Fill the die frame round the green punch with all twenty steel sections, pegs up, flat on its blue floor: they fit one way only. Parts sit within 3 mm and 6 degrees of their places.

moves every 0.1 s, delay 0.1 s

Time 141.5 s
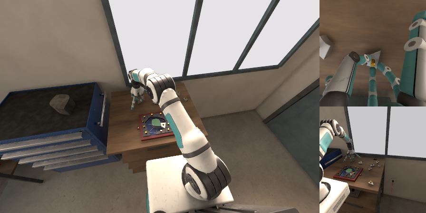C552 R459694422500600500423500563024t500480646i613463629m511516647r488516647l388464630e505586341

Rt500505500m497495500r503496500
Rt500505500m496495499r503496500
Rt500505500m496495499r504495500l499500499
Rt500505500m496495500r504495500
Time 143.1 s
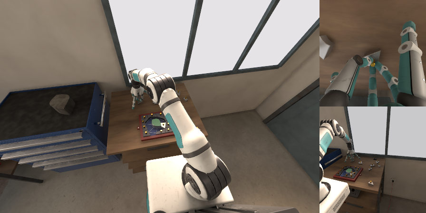C552 R459694422500600500423500563007t500488646i600468640m507509647r493509647l399467639e505586341

R501488499
R502478497500501500500t500512493m493490493r507492494l501500501
R504470493500503500500t500514492m492488492r508491493
R508468484500506500500t500515491m491487491r508490492
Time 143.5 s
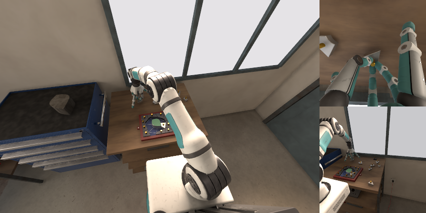C552 R460688421500600500423500564007t500488646i599468640m507509647r493508647l400467640e505584340

R514472473500510500500t500516490m491487490r509489492
R519480461500515500500
R523489452500519500500
R525496447499521500500
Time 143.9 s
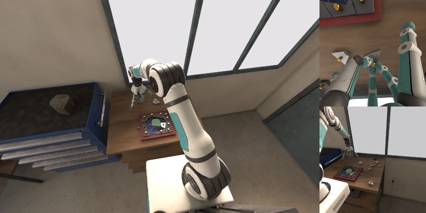C552 R466678408500600501436499577006t500489646i599468640m507509647r494508647l401467640e510568332

R526498445499522500500
R526498446499521500500
R525498448499520499500
R522498454499518499500
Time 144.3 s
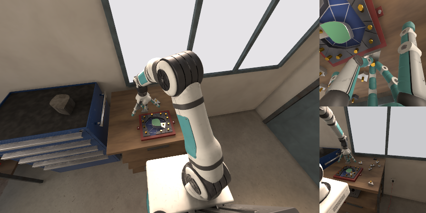C552 R477678385500600500464500593006t500489646i599468640m507509647r494508647l401467640e516552319

R517499464500514500500
R512503476500509500500
R507509488499505500500
R503512495
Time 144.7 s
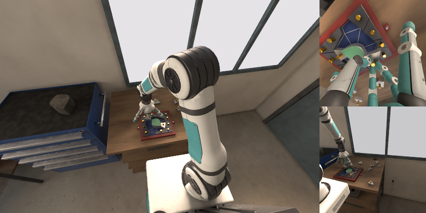C552 R483679372500600501482500598006t500489646i599468640m507509647r494508646l400467640e521545310

R501512498
R501507499
hold
hold
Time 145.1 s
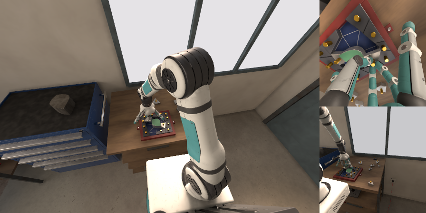C552 R483684371500600500483500599006t500489646i599468640m507509647r494508646l400467640e519546312

hold
R502498499500499501500
R504499498500498502500
R505499498500497502500m491486490r509491492
R503500499
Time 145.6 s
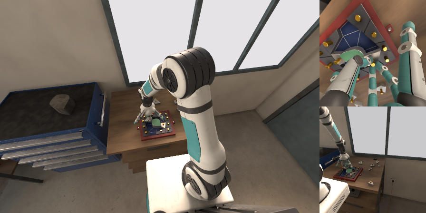C552 R484684371499600499482500598006t500489646i599468640m507509647r494508646l400467640e520546312

R502502499
R501503499
R501503499
R501503499
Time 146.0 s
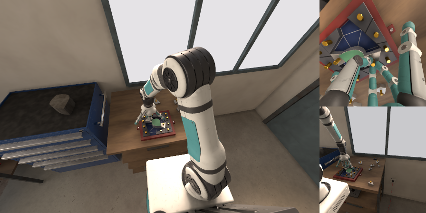C552 R484686371498600499480500598006t500489646i599468640m507509647r494508646l400467640e520547313

R501504499
R501505499
R501498500t501516490r508492494
R501497500
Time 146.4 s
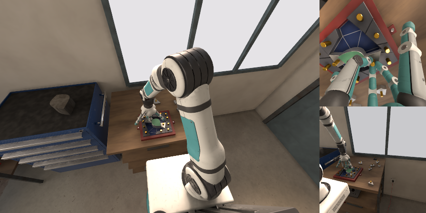C552 R484687371498600500480500598005t500488647i599468640m507508646r494507645l400467640e519547314

hold
hold
Rt501517489r508493494
hold
hold
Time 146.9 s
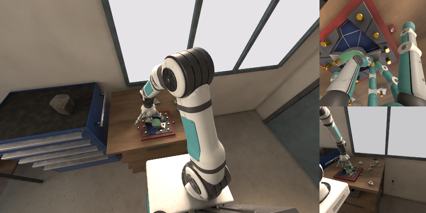C552 R484687370498600499480500598006t500488647i599468640m507508647r494508646l400467640e520547313

R502497499
R502495499
R501494499
R501493499
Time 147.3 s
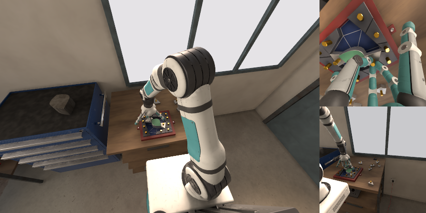C552 R484686370498600499480500598006t500488646i599468640m507509647r494508646l400467640e520547313

R500495500498500499500
R499497501495500497500
R498498503494500497500
R499498502495500497500
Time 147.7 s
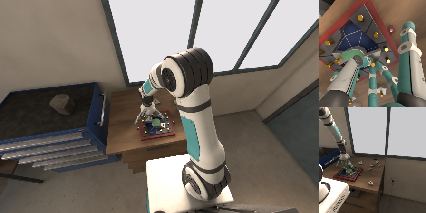C552 R484685371501600495480505598006t500488646i599468640m507509647r494508646l401467640e519547313

R500498501t501517490r507492494
Rt501517490
Rt501516490
Rt501516490
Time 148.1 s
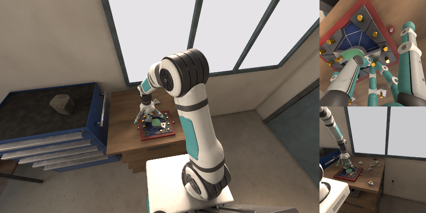C552 R483684371503600492480509598006t500489646i599468640m507509647r494508646l401467640e518549315

Rt501516490
Rt502516489
R501499499t502516489
Rt502516490
Rt502516490
Rt502516490
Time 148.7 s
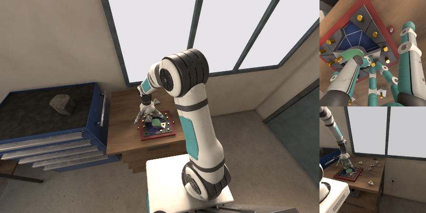C552 R483685371503600492480509598006t500489646i599468640m507509647r494508646l401467640e518549315

Rt502516490
Rt502516490
Rt502516490
R502498498502501502500t502516490
R503498497504501503500t502516490
R504498496505500503500t502516490m490486490
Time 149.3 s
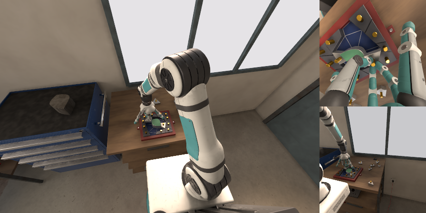C552 R484685371501600493481507598006t500489646i599468640m507509647r494508646l401467640e519548315

R504498497504500503500t502516490
R502500498t502516490
R501501499t502516490
R501502499t502516490m490485489
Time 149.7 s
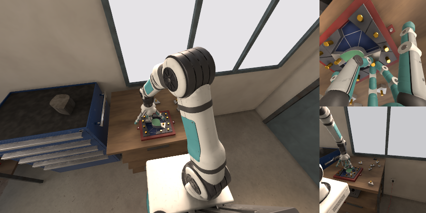C552 R484685370498600498481502598006t500489646i599468640m507509647r494508646l401467640e520547313

R501503499t502516490r506492494
R501504499t502516490
R501504499t502516490
R502503499t502516490m489485489
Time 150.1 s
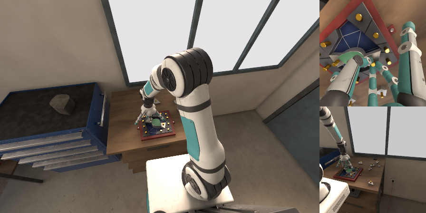C552 R484687370498600498481502598006t500489646i599468640m507509647r494508646l401467640e519547314

R502503499t502516490
R501503500t502516490
R501503500t502516490r506492495
R501504499t502516490
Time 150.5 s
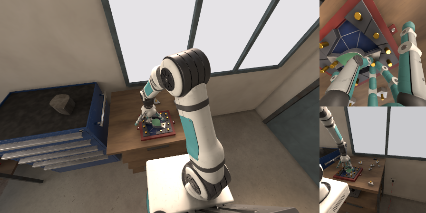C552 R484689371498600498481502598006t500489646i599468640m507509647r494508646l401467640e519549315

R501503499t502516490
R501501499t502516490
Rt502516490
Rt502516490
Rt502516490
R501500499t501511494m493490493r504495497
Rt500503499m498497499r501499500
Rt500499500m500501500r500501500
Rm500501500r500501500
Rt500499499m500501499r500501499
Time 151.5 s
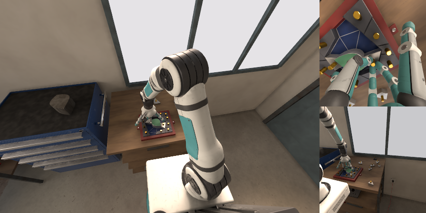C552 R484691371498600498481502598008t500487647i599468640m508510648r493509647l401467640e518549316

Rm501500499r499501499
Rt500497499m502502499r498503499
Rt500497500
Rt500498500i501500499l499500499
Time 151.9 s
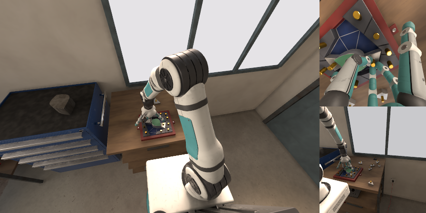C552 R484691371498600498481502598012t500486646i599468640m509511647r492510646l401467640e518549316

Ri506498495l493498495
Ri509497493l492498494
Rt500500501l492497494
R501497500i506497495
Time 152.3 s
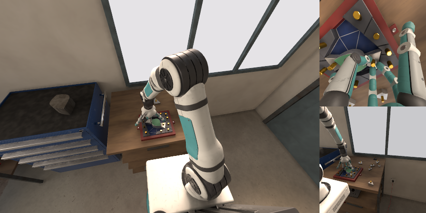C552 R484691371498600498481502598016t500484646i601468639m510513647r491512646l395466636e518549316

R501491500i507497493l496499496
R503485503i506498494l495499495
R506481510501500500500i507498494
R511482520i505498495l497499497
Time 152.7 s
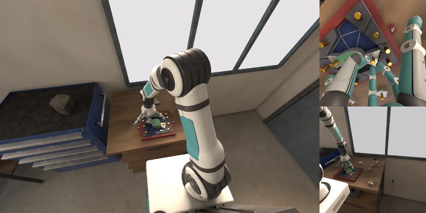C552 R484688371498600498481502598016t500484647i607465634m510513647r491513646l390464632e519548315

R517489534502499500500i503499498
R521496545503499500500i504499496
R525499552503499500500i503499497
R527500555503499500500
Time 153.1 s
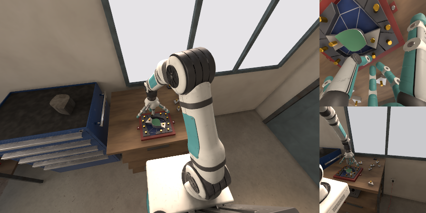C552 R490683386498600501480499598016t500484647i611464631m510513647r491513646l388464629e523549319

R527499556503499500500
R526499556503499500500
R527499556504499500500
R527500556504499500500
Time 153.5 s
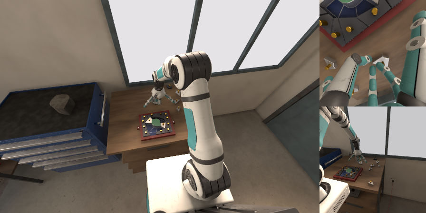C552 R501683410498600504478496597016t500484647i613463629m510513647r491513646l388464629e526558330

R527499556504500501500
R526499556504500501500
R527499556504499500500
R526500554504499500500
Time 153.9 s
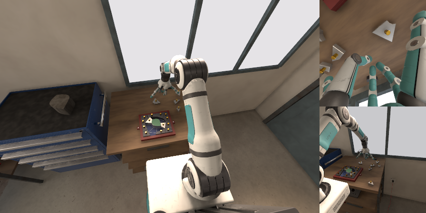C552 R513683435497600508477491597016t500484647i613463629m510513647r491513646l388464629e531570342

R524499549504499500500
R521499544
R518500538503500500500
R514502531
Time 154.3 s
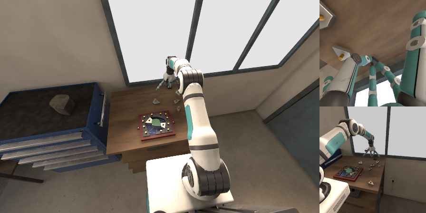C552 R523683457497599512476487596016t500484647i613463629m510513647r491513646l388464629e535590353

R509503519502499501500
R504506508
R502504502502500500500
R501501499
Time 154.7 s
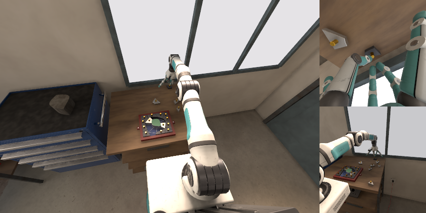C552 R527685466496599514475486596016t500484647i613463629m510513647r491513646l388464629e537606357

hold
R501498499500500500500
R501499499
hold
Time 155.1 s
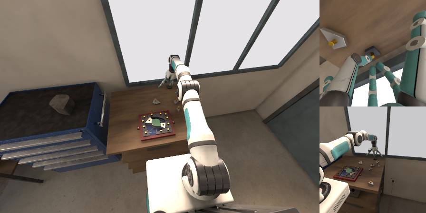C552 R527686467496599515475485596016t500484647i613463629m510513647r491513646l388464629e537606357

hold
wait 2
R500498498
hold
hold
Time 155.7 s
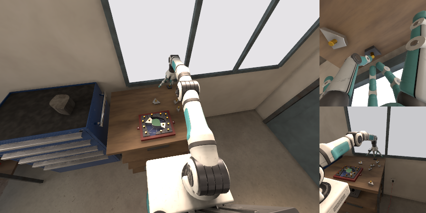C552 R527686467496599515475485596016t500484647i613463629m510513647r491513646l388464629e537606357

R501499498
hold
R501501498t500498500m501502500r499502501
R500507498
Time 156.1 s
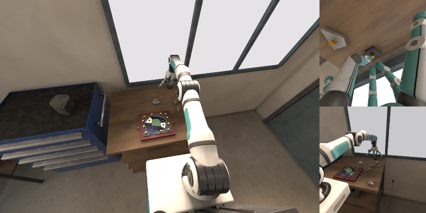C552 R527686467496599515475485596016t500484647i613463629m510513647r491513646l388464629e537605357

R500513498
R500515499r499501500
R501514499
R501510498
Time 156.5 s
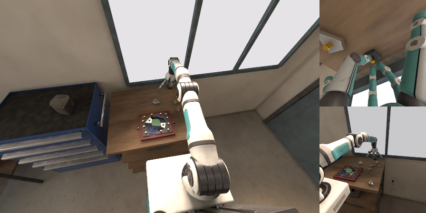C552 R527692467496599515475485596020t500482647i613463629m511515647r490514647l388464629e537608357

R501505498
hold
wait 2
Rt500503500m498498500r502498500
Rt500506500m497496500r503496500
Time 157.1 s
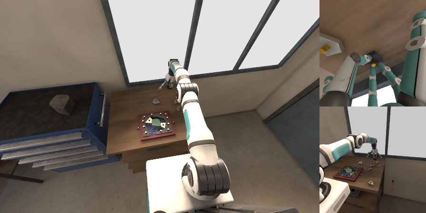C552 R527694467496599515475485596020t500482647i613463629m511515647r489515647l388464629e537610358

Rm497496500r503496500
Rt500506500m497495500r503495500
Rt500506500m497495500r503495500
Rt500501499m499499499r503495499
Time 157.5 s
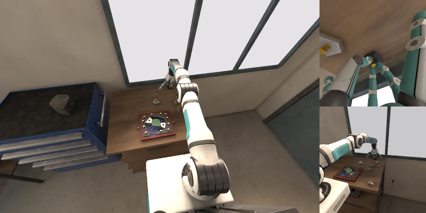C552 R527694467496599515475485596010t500487647i613463629m508511647r492511647l388464629e537610358

Rt500505497m497497498r502497498
Rt500511493i496501503m494492494r505494494l502501502
Rt500514492i494502505m493490493r507492493l505501504
Ri494502505l506502505
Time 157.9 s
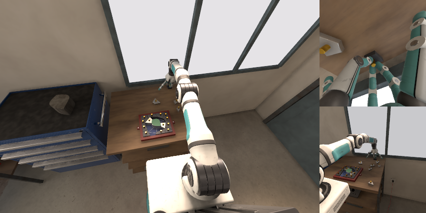C552 R527694467496599515475485596008t500489647i612463630m508510647r493509647l388464629e537610358

Rt500512493i494502505l506502505
Ri494502505l506502505
R500495498t500513493i494502504m493490493r507491494l506502504
R500488498i494502504l506502504
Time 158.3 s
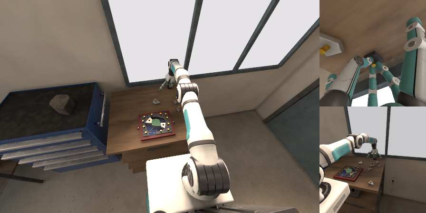C552 R527694467496599515475485596007t500489647i604466636m507510647r493509647l395466635e537610358

R500479496t500513492i494502504l506502504
R499470491t500514491i494502504m492489492r507491493l506502504
R496468483500499500500t500516490i493502504m491488491r508489492l506502504
R493475474i493502504m491487491r509489492l506502503
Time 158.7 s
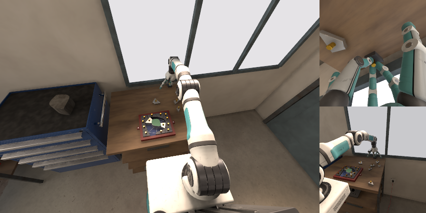C552 R526687465496599515475485596007t500489647i597468641m507510647r494509647l402468640e537601356

R491482467i495502503l506502503
R489489460499499500500i496502502l505502503
R487494453i498501501
R485498448
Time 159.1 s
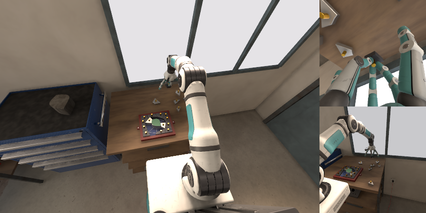C552 R522679452496599515474485595006t500490647i590471645m508510647r494509646l409470644e536579348

R483498443498499500500
R483498439
R483498438498499499500
R483499438
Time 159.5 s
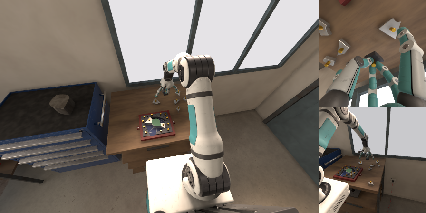C552 R515679428496599513473486595006t500490647i590471645m508510647r494508646l410471645e533561335

R483499439498499500500
R483498439498499500500
R483498439498499500500
R482498439498499500500
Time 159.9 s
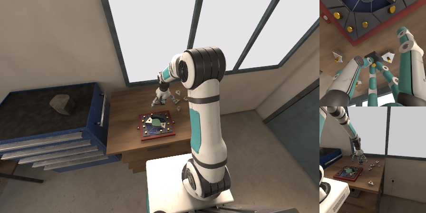C552 R507679401497599512471488595006t500490647i590471645m508510647r494508646l411471645e530549320

R483499439498499500500
R483499439498498500500
R483498439
R483498441499499500500
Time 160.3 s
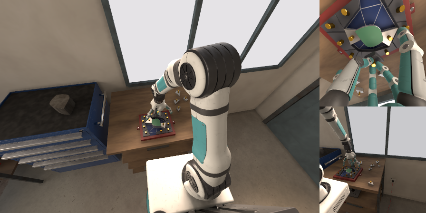C552 R499679375497599510470489595006t500490647i590471645m508510647r494508646l411471645e529541306

R484499444499499500500m489487490r509490492
R487501452498499500500
R491507465
R494511478
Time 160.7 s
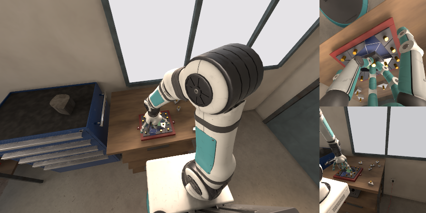C552 R492679351498600509468490594006t500490647i590471645m508510647r494508646l411471645e529536294

R497512489
R500509497
hold
hold
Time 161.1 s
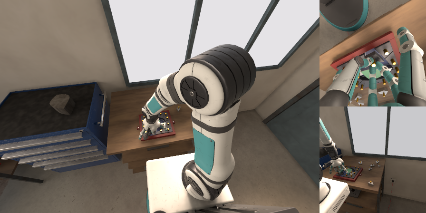C552 R490684345498600508468491594006t500490647i590471645m508510647r494508646l411471645e527537295

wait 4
R501499500t501516490r510491492
hold
R501499500
hold
hold
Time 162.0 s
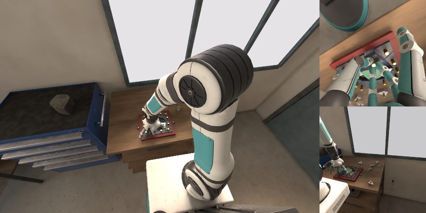C552 R490684346497600508468491594006t500490647i590471645m508510647r494508646l411471645e526537295

hold
R502499499500501502500
R503501499500502502500
R503503499
R501504499
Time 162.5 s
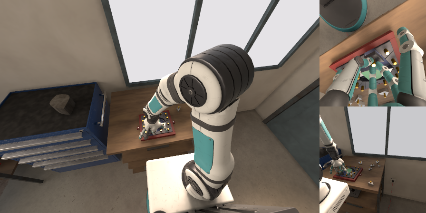C552 R491685346496600508470491595006t500490647i590471645m508510647r494508646l411471645e527537295

R500504499
R501504499
R502504499
R502504499
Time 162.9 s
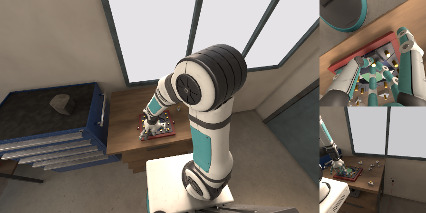C552 R491687345496600508470491595006t500490647i590471645m508510647r494508646l411471645e525538297

R501504499
R500504498
R500504498
R501504498
